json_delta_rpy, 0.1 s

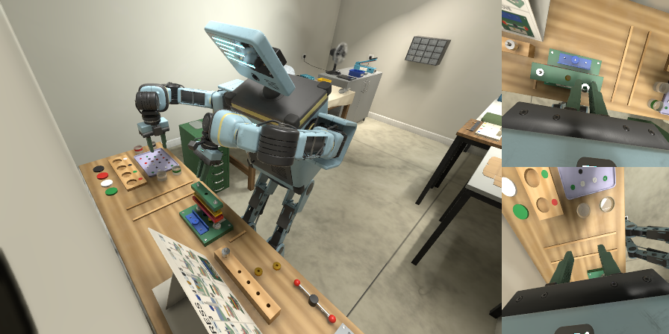R 414 -343 221, -1 -1 -100, -99 11 1, 46. L 397 -61 211, 35 -3 -94, -10 -99 -1, 15. Base. Camera 804 539 761, -62 -54 -58, -68 73 5

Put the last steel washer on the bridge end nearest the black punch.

{"left": {"position": {"x": -0.2, "y": -3.9, "z": -4.5}, "grip": 0.09}}
